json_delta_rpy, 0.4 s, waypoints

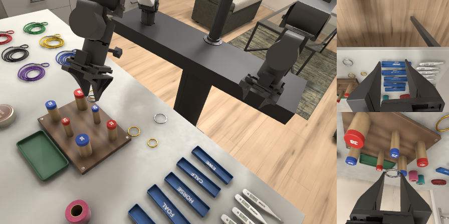R 592 -75 136, 57 12 -81, -20 98 0, 32. L 318 290 163, 24 -2 -97, 5 100 -1, 48. Camera 853 284 574, -60 -28 -75, -56 81 14

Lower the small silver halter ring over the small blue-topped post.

{"right": {"position": {"x": 6.4, "y": 2.7, "z": -14.3}, "rotation": {"roll": -0.2, "pitch": 0.5, "yaw": -0.2}, "grip": 0.29}, "left": {"position": {"x": 0.1, "y": -0.1, "z": 0.1}}}
